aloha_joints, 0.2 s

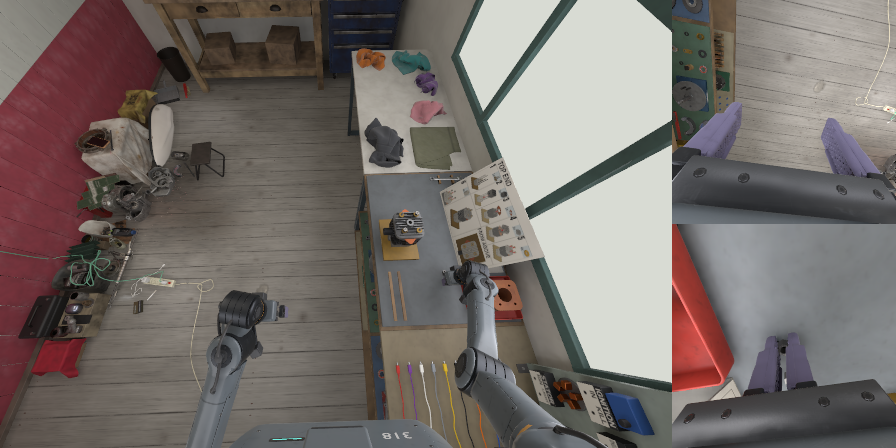R joints 5 11 30 55 -16 -64 -17, 365 -483 25, 0 0 -100, 0 100 0, 12. L joints -29 7 -11 135 1 -105 12, 251 200 288, 0 0 -100, 0 100 0, 94. Torso joints 778. Base. Head -2 66. Camera 219 -2 1008, 40 -1 -92, -3 -100 0
[-0.507, 0.120, -0.199, 2.359, 0.026, -1.839, 0.207, 1.00, 0.095, 0.190, 0.516, 0.953, -0.273, -1.120, -0.293, 0.13, 0.778, 0.000, 0.000, 0.000, -0.027, 1.156]

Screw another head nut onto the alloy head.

[-0.507, 0.120, -0.199, 2.359, 0.026, -1.839, 0.207, 1.00, 0.076, 0.190, 0.514, 1.009, -0.321, -1.154, -0.320, 0.00, 0.778, 0.000, 0.000, 0.000, -0.027, 1.156]
